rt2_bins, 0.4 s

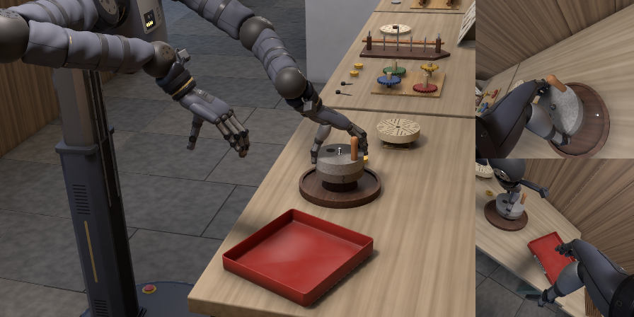R 371 -328 220, 0 0 -100, 100 0 0, 96, tips 15 -12 123, 21 106 124, 4 106 125, -13 107 122, -28 104 102. L 590 -83 90, 0 0 -100, -91 -41 0, 96, tips 16 7 123, 22 -117 117, 4 -116 119, -13 -113 118, -29 -110 99. Camera 788 -1635 859, -25 86 -44, 97 24 -6

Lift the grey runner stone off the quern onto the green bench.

0 128 128 128 128 128 128 0 128 128 128 128 128 128 128 128 128 128 128 128 128 128 128 127 131 163 128 128 128 7 128 128 128 128 128 128 128 128 128 128 128 128 128 128 128
